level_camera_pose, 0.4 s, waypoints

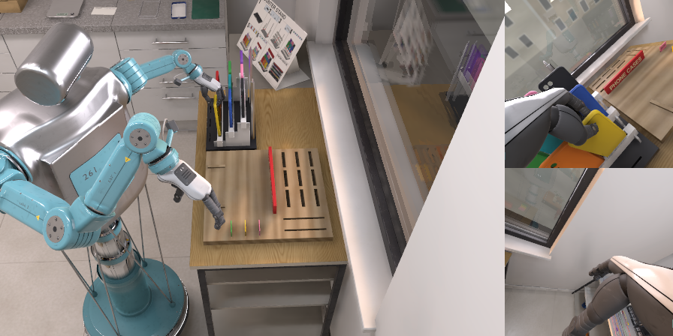R -123 859 645, 0 100 0, 84 0 -54, 96, tips 15 -12 123, 21 106 124, 4 106 125. L -159 1266 1473, 7 99 -11, -99 8 13, 0, tips 17 -44 122, 21 -56 123, 3 -54 123. Base. Camera 1466, 0 75 67, 100 0 0
R469715411500600500584500446096t500500500i500500500m500500500 L460817618507599489401508513000t500500500i500500500m500500500 B500500500

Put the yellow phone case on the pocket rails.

L460820615509599494401510513000t500492497i500505498m501503499
